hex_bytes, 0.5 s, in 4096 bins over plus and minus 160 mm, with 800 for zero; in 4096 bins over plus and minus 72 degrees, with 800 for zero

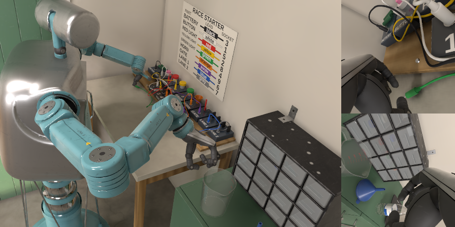R 164 698 707, 14 87 -48, 96 0 29, 12, tips 17 28 107, 17 66 108, 7 43 74. L -113 967 1649, -31 95 11, -25 3 -97, 12, tips 17 -28 106, 18 -66 108, 6 -44 74. Base. Camera 994, 5 58 82, 100 -9 0

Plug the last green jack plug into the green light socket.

800800800800800800DFD8008008008008008008008008007E87E481783D7308F7DE9800800800800800800800800800800800800
